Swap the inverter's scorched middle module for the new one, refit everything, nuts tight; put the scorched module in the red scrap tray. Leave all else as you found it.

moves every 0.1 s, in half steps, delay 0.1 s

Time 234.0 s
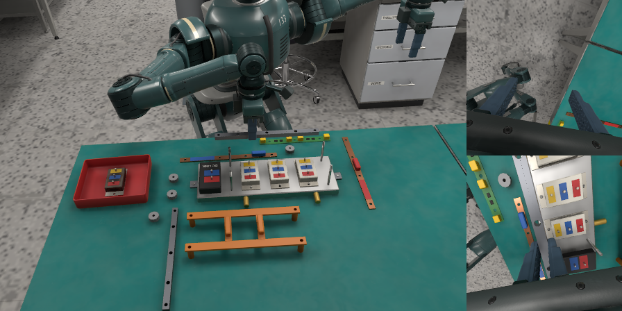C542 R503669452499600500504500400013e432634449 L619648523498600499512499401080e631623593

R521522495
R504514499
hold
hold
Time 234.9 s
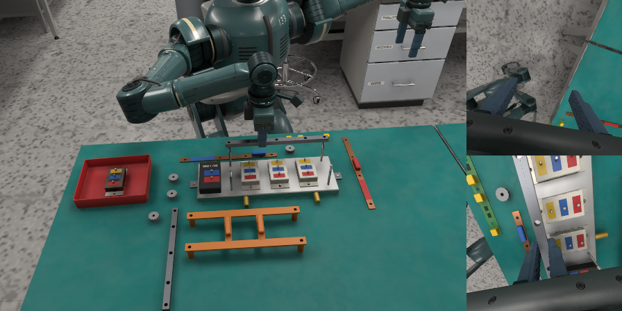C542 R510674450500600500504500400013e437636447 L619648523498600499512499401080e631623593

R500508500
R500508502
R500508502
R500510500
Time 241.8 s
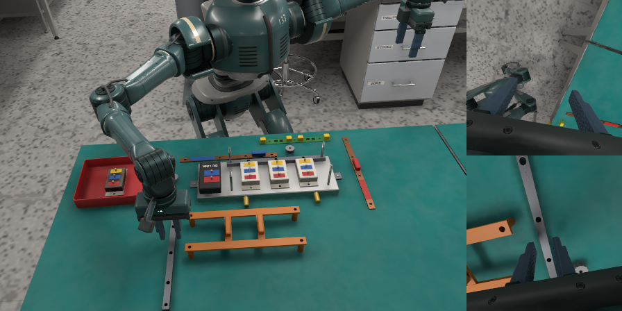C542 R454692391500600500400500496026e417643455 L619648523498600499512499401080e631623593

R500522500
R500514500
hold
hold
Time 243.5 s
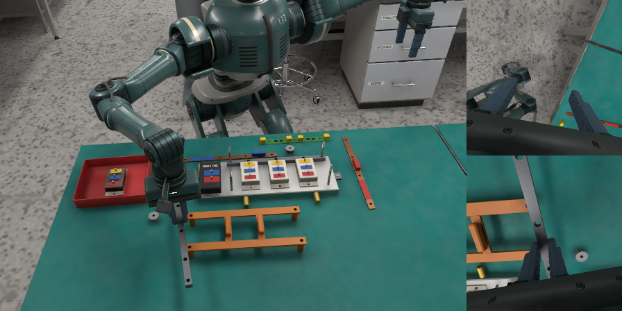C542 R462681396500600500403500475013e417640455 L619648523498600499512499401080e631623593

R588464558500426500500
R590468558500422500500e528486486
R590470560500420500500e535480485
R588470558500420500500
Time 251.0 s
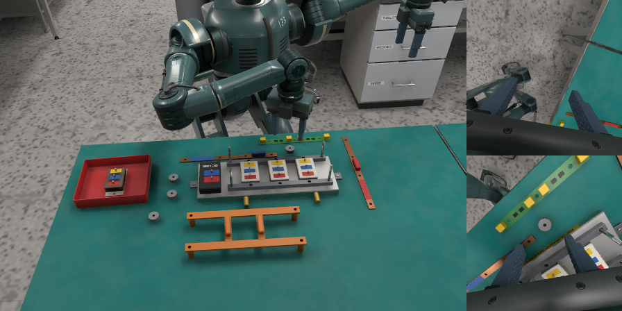C542 R530681467500600500595500468061e460640444 L619648523498600499512499401080e631624592

R526546557500454498500
R514538528500478498500
R504524511
hold
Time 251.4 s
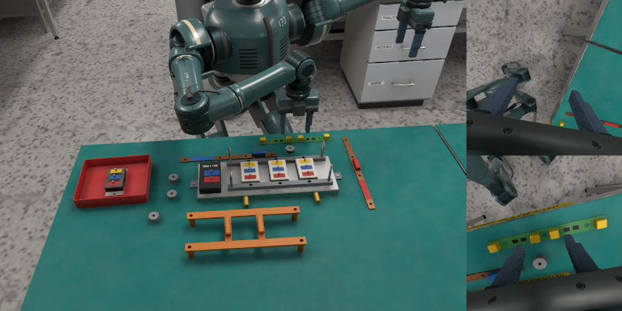C542 R536690480500600500600500504061e470644445 L619648523498600499512499401080e631624592

hold
hold
R500510500
R500522500
R500526500
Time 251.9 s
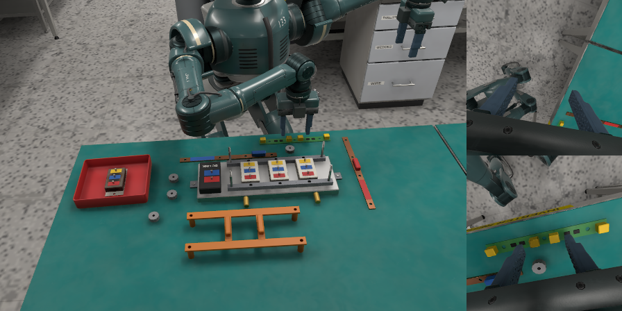C542 R536692480500600500600500504061e470645445 L619648523498600499512499401080e631624592

R500522500
R500514500
hold
hold
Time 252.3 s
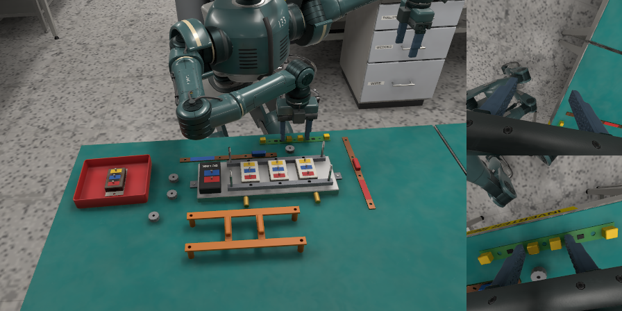C542 R536696480500600500600500504061e470648445 L619648523498600499512499401080e631624592

R500500500500500500477
hold
hold
hold
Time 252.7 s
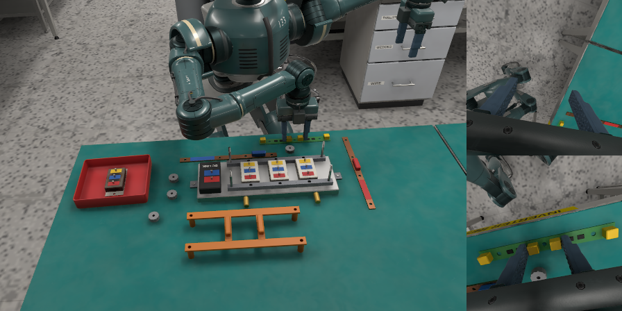C542 R536696480500600500600500504050e470648445 L619648523498600499512499401080e631624592

hold
hold
R500484500
R499464496
R493440483
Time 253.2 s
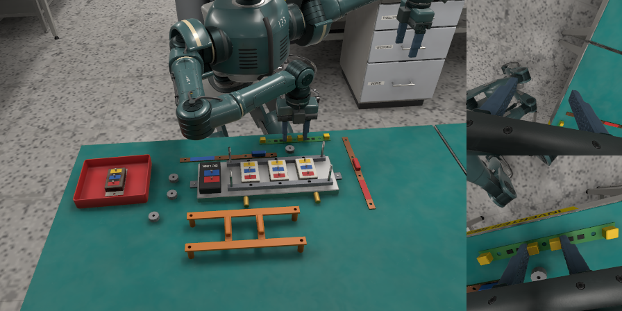C542 R536695480500600500600500504048e470647445 L619648523498600499512499401080e631624592

R485426465
R474424445
R468430430e442446497
R463440422e439446501
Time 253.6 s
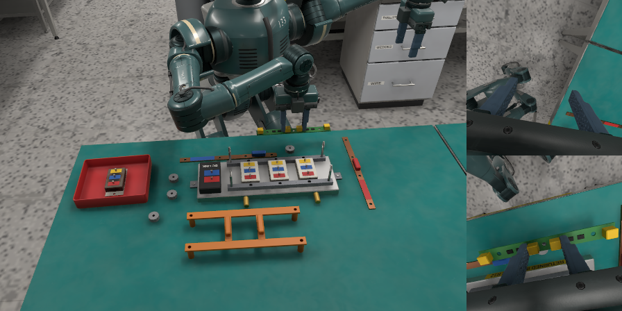C542 R533681474500600500600500504048e465641444 L619648523498600499512499401080e631624592

R462448417e441452505
R460460415e444462508
R462468415
R468492430
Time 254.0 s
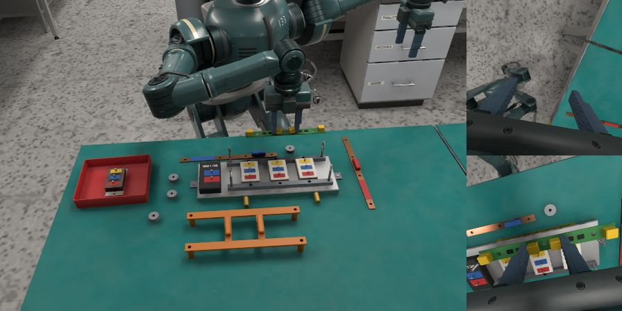C542 R525670457500600500600500504048e452630445 L619648523498600499512499401080e631624592

R477520450
R488548474
R498562490
R500554498
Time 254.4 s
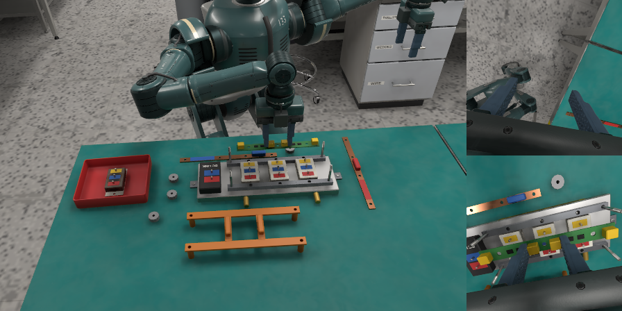C542 R520671446500600500600500504048e446633446 L619648523498600499512499401080e631624592

R500534502
R500514502
hold
hold
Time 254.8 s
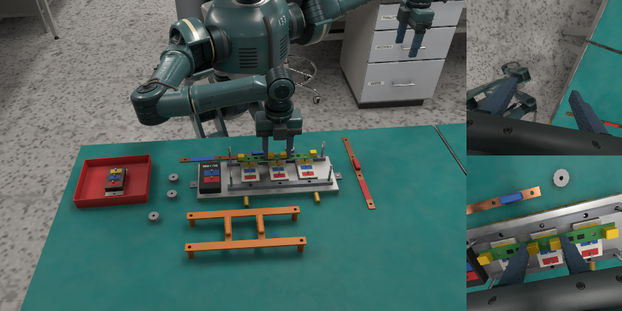C542 R520681445500600500600500504048e445636445 L619648523498600499512499401080e631624592

hold
R502504500
R502508500
R500510500
R500510500
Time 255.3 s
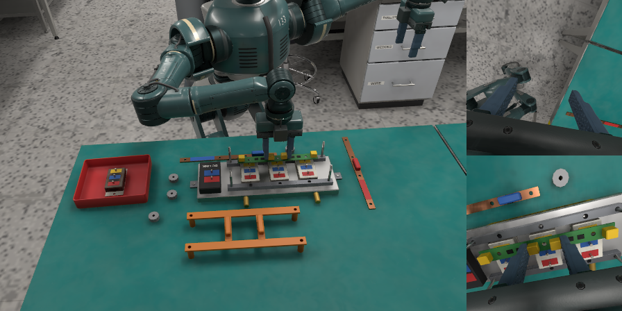C542 R520682446500600500600500504048e446637445 L619648523498600499512499401080e631624592

R500510500500500502500
R500510500
R500512500
R500518500
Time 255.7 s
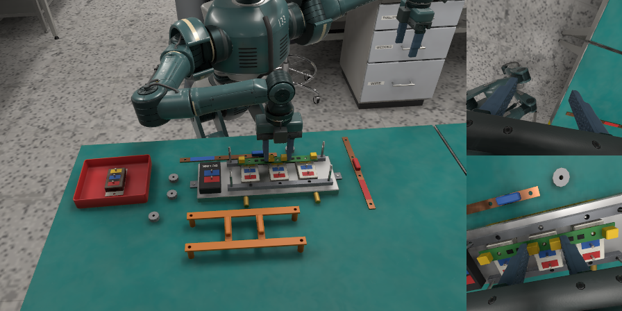C542 R520684446500600500600500504048e446637445 L619648524498600499512499401080e631624592

R498520500
R498522500501500506500
R498524502500500510500
R498526502
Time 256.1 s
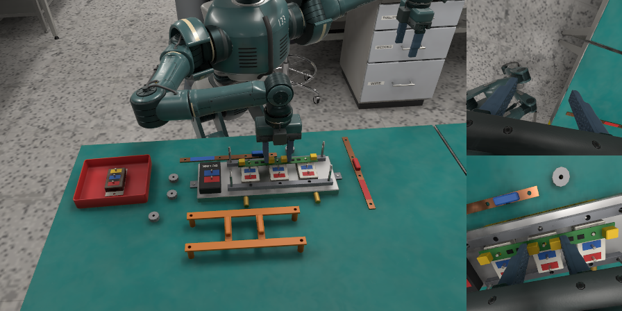C542 R520685445501600500600499504048e445638445 L619648524498600499512499401080e631624592

R498526502
R498526500
hold
R498528500
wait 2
R500516500502500502500
R500506500502500500500
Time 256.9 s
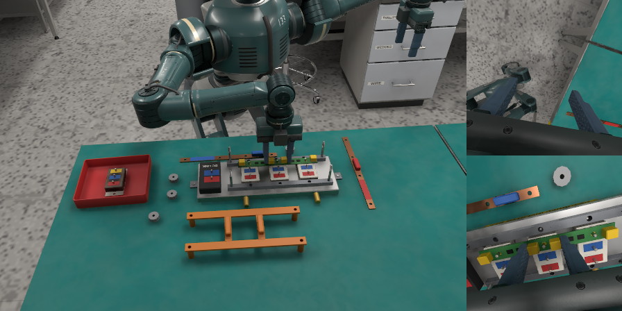C542 R520686446500600499600500504048e446639445 L619648524498600498512499401080e631624592

R500500500
R500496500
hold
hold
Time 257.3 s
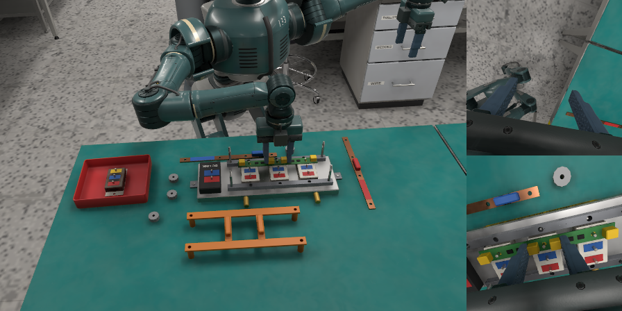C542 R520686445499600500600500504048e446639445 L619648523498600499512499401080e631624592

R500496500500500500513
hold
hold
hold
hold
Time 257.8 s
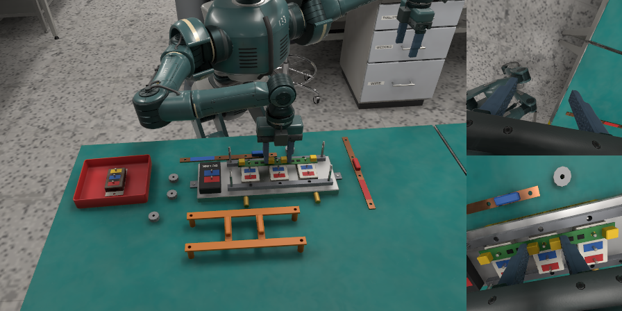C542 R520685445499600500600501504049e446638445 L619648523498600499512499401080e631624592

hold
hold
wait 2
R500482502
R497464506500508500500
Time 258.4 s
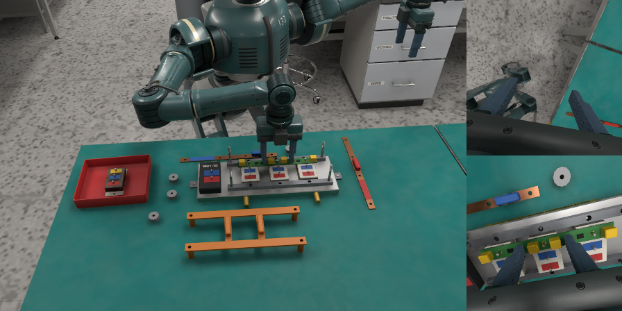C542 R520685445499600500600501504061e446638445 L619648523498600499512499401080e631624592

R489458521498538500500e487472504
R478468535500574500464
R473484544500596500500
R471498546500606500500
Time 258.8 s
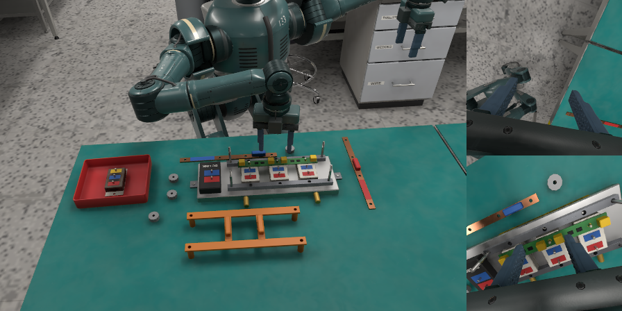C542 R518678450500600500597500477058e444634446 L619648523498600499512499401080e631624592

R473510546500610500500
R473520544502610500500
R476536539502610500500e477504505
R481548533502602500500e477504505
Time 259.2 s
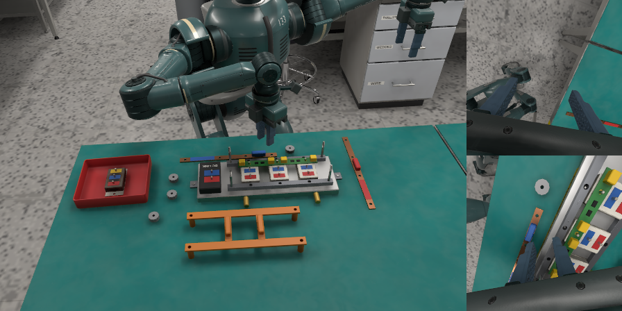C542 R512679459500600500554500416025e439633447 L619648523498600499512499401080e631624592

R487552522500570500500e488512502
R495546509500532500500
R500526502
R500510500
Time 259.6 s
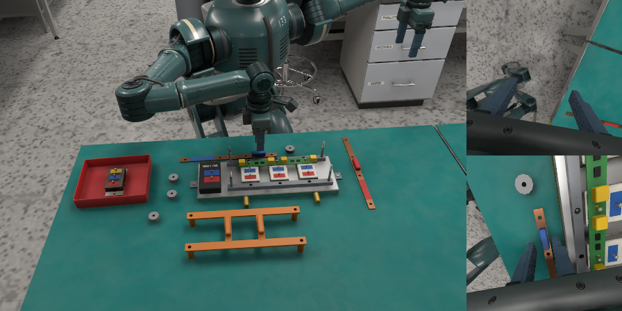C542 R509689464500600500505500400025e436636447 L619648523498600499512499401080e631624592

R500500500500500500500
hold
R500500500
R500506500
R500512500
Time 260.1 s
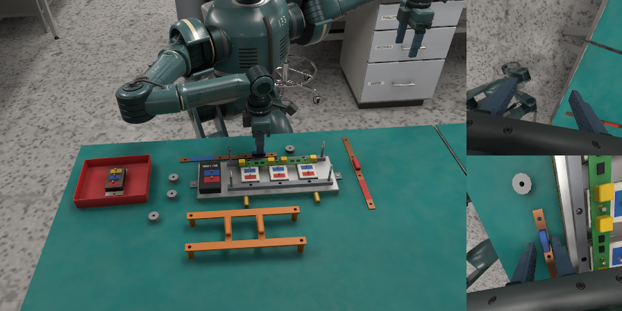C542 R509690464500600500505500400025e436636447 L619648523498600499512499401080e631624592

R500520500
R498522500500502500500
R498520500
R500516500
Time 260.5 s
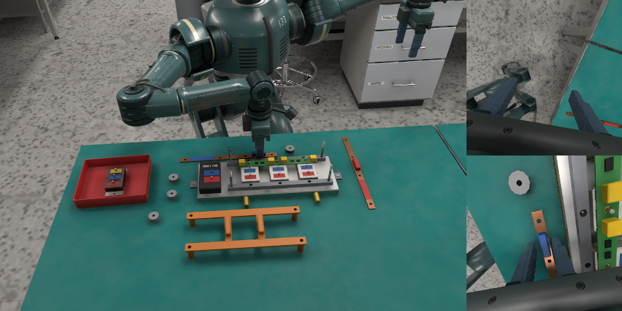C542 R509694464500600500504500400025e436638447 L619648523498600499512499401080e631624592

hold
hold
R500500500
R500500500500500500475
hold
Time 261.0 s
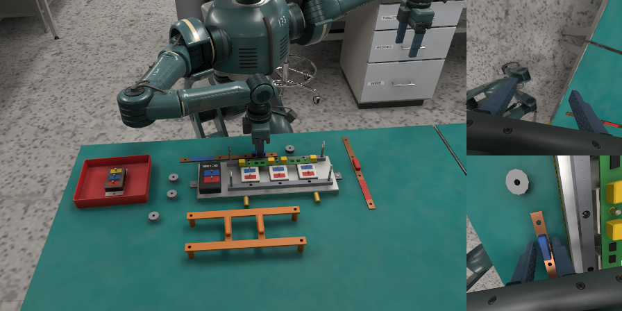C542 R509696464500600500504500400025e436639447 L619648523498600499512499401080e631624592

hold
hold
hold
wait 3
R500484500
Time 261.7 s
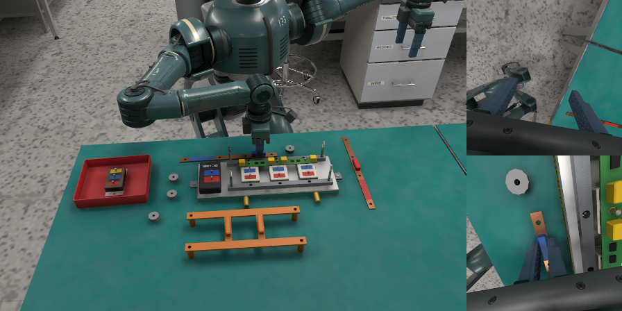C542 R509696464500600500504500400012e436639447 L619648523498600499512499401080e631624592

R500464500
R500434500
R503412496
R512408486
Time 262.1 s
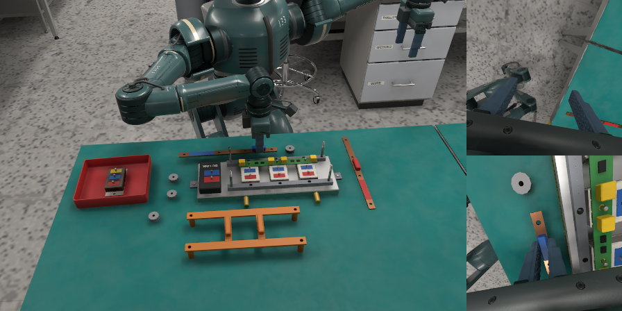C542 R509689464500600500504500400012e436636447 L619648523498600499512499401080e631624592

R527416472e524456500
R542434452
R556448436
R566466427
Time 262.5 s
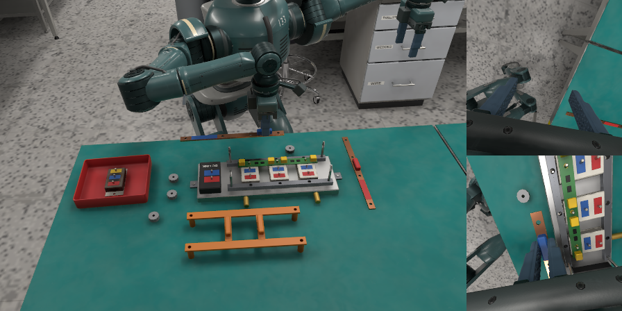C542 R513673460500600500504500400012e441628447 L619648523498600499512499401080e631624592

R566482425
R556506436
R542530452
R522554473
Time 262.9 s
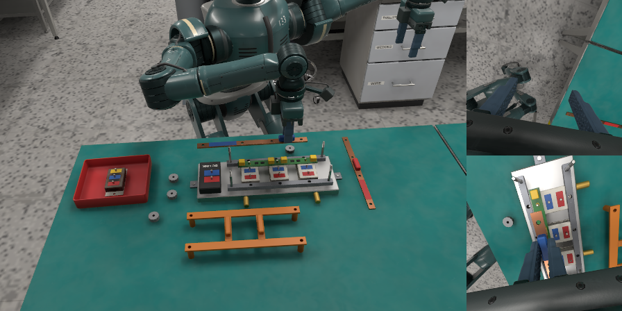C542 R527667444500600501504501400012e453626446 L619648523498600499512499401080e631624592

R510566487
R501556496
R500536500
R500516502
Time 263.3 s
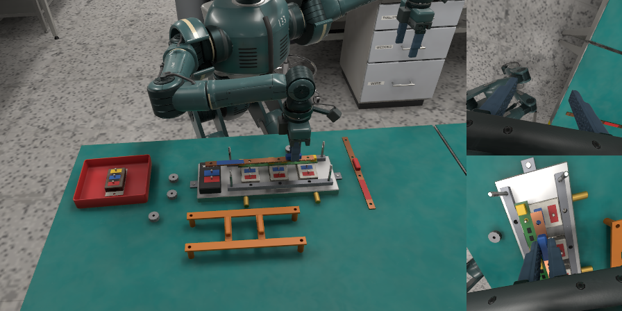C542 R530679440500600500504500400012e456632445 L619648523498600499512499401080e631624592

hold
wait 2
R500500500
R500504500
R500508500
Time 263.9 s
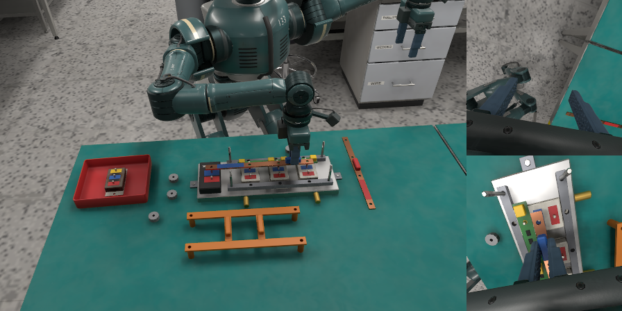C542 R530681440500600500504500400012e455633445 L619648523498600499512499401080e631624592

R500508500
R500508500
R500508500
R500508500
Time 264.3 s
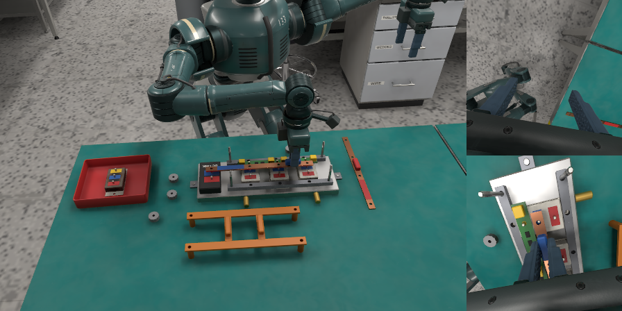C542 R530683440500600500504500400012e455634445 L619648523498600499512499401080e631624592

R500508500
R500510500
R500508500
R500506500
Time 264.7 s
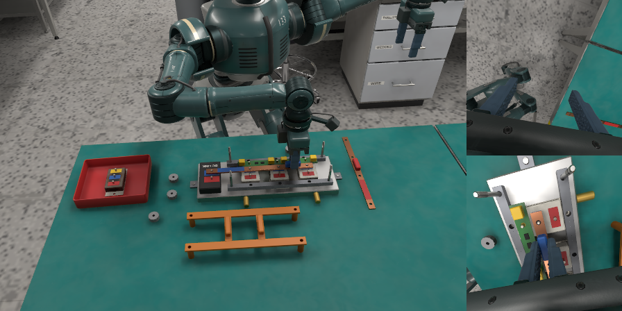C542 R530684440500600500504500400012e455635444 L619648523498600499512499401080e631624592

hold
hold
R500500500500500500513
hold
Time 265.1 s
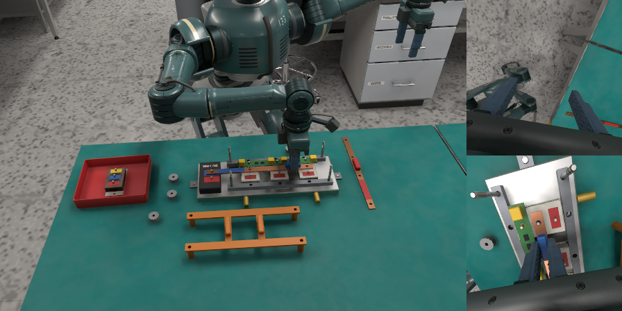C542 R530685440500600500504500400012e455635444 L619648523498600499512499401080e631624592

hold
hold
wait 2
R500482500
R502462500500498500500
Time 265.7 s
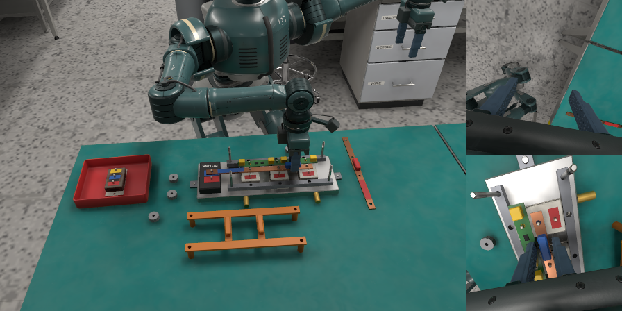C542 R530685440500600500504500400025e455635444 L619648523498600499512499401080e631624592

R510442503500492500500
R521434505500482500500
R551444512500456500500e551468508
R580464518500426500500e581478510
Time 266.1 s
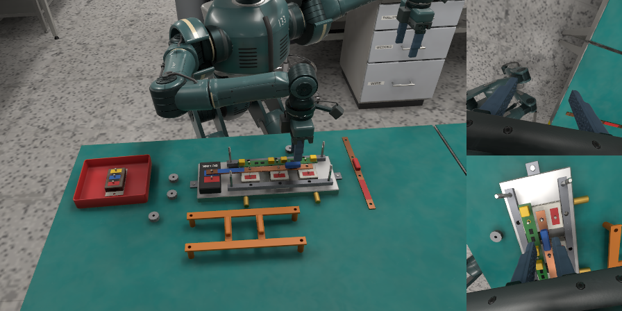C542 R532675440500600500510500401025e458630445 L619648523498600499512499401080e631624592

R596486523500406500500e595490514
R598500523500398498500
R596510521498394498500
R594516520498394498500
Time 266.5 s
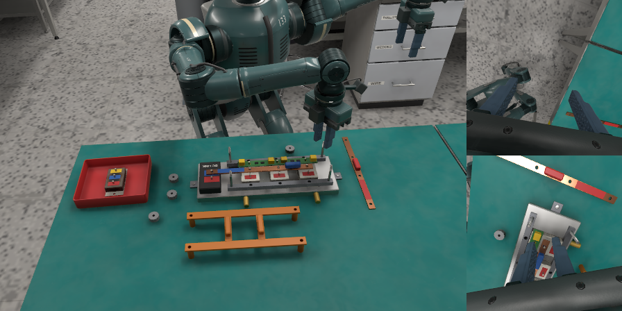C542 R550670444500600501566501425025e477628448 L619648523498600499512499401080e631624592

R594530522498396500500
R590544522498406500500
R565562514500434500500
R536572505500464498500
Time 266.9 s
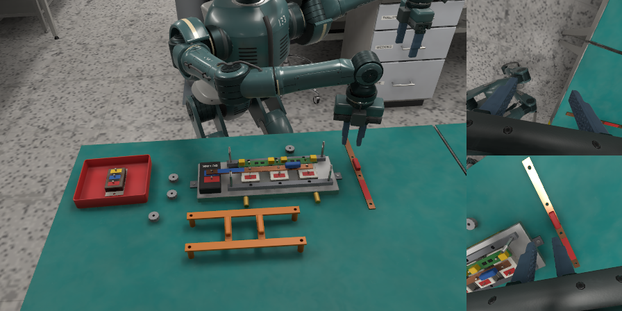C542 R567675448499600500598501480025e496631455 L619648523498600499512499401080e631624592

R512566500500486498500
R504550501
R502526500
R500510500
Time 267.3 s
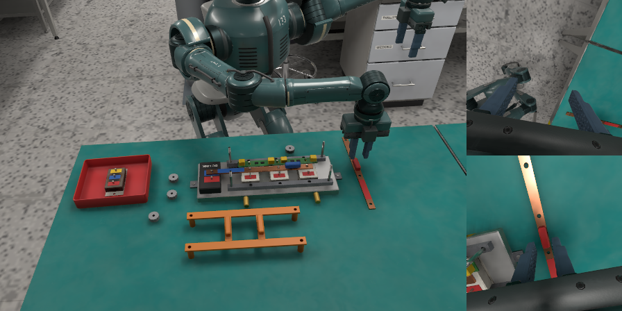C542 R575689450500600501600500504025e500638457 L619648523498600499512499401080e631624592

hold
hold
R498504500
R498512500
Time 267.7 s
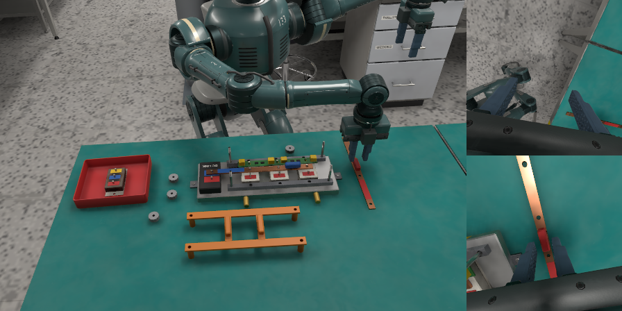C542 R575690450500600500600500504025e500638457 L619648523498600499512499401080e631624592

R500520500
R500522500
R500520500
R500516500
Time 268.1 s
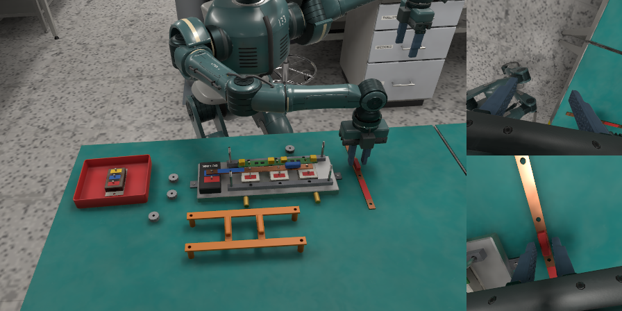C542 R574694450500600500600500504025e500640457 L619648523498600499512499401080e631624592

hold
hold
R500500500500500500475
hold
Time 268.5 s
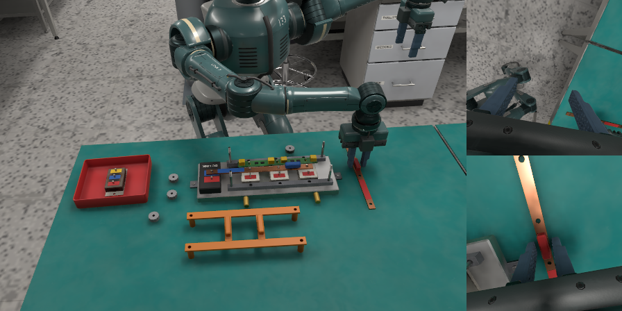C542 R574696450500600500600500504023e500641457 L619648523498600499512499401080e631624592

hold
hold
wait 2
R500480500
R500456500
